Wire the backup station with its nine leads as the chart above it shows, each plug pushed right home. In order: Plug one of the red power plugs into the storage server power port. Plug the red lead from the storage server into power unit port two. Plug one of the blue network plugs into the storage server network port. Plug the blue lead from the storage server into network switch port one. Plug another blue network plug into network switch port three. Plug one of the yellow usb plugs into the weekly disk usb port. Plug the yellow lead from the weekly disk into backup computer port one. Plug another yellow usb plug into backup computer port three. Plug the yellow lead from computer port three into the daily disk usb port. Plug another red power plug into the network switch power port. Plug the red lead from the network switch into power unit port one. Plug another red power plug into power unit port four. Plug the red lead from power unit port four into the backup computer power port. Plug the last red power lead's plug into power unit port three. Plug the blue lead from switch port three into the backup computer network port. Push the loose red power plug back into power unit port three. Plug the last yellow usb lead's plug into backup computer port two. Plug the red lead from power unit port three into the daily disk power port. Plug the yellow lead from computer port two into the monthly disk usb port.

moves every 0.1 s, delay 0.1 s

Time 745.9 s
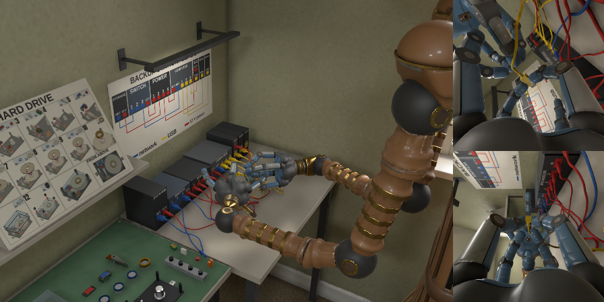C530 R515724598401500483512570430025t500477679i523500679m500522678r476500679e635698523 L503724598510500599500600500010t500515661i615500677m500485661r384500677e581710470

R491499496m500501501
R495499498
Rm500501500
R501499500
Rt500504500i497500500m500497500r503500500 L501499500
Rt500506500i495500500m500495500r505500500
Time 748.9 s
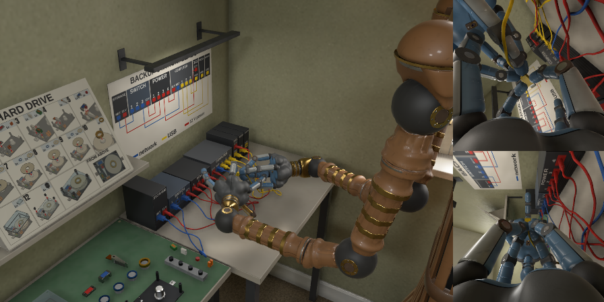C530 R512724597401500484512570430000t500491677i509500681m502510677r489498679e633697523 L503724598510500599500600500013t500516662i615500677m500483662r384500677e581710470

Lt500503499m500498499
Lt500507501i513500493m500492500r487500494
Li517500491m500491501r483500491
Li517500490m500493501r483500490
Lt500502501i516500489m500498501r484500489
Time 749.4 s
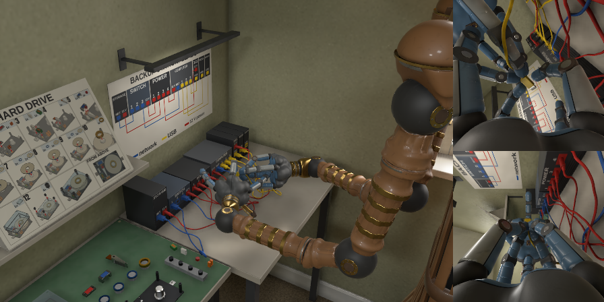C530 R511724597401500483512570430000t500491677i509500681m502510677r489498679e633697523 L503724598511500599500600500028t500523662i628500671m500476662r372500671e581710470

Li514500490r486500489
Li512500491r489500491
L502499497i507500494
L502499493i507500494
R501499503501500500500 L501498485499500500500i507500494r498500499
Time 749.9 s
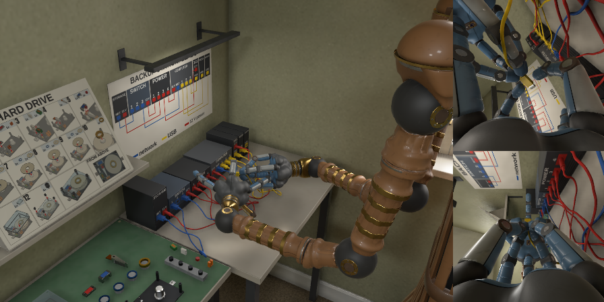C530 R512724597401500484512570430000t500491677i509500681m502510677r490498679e633696523 L503724597510500599500600500029t500525663i639500664m500475663r355500658e582710470

R504500510505501499500 L498496477497500499500i510499491
R508501520510503497500 L496491473495498495500i507500493
R512501531516505495500 L495484471491495490500i503500497
R515502539520505494500 L495481474487493484500i502500498
R517503543522506493500 L495480481486490479500
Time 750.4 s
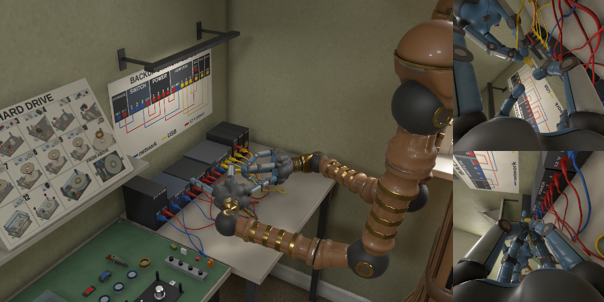C530 R515725608401508490513582444000t500491677i509500681m502510677r490498679e636700528 L501720583505511599512599489029t500525663i644500660m500475663r354500657e594711472

R517503545523507493500e505508514 L494480487487489475500
R516503545524507493500e504507514 L496482490490488471500
R516503545524507492500e506507516 L496484491492486470500
R516503543523507492500e507506515 L497485493493485470500
R516502544523507493500e507506515 L497485494494484470500
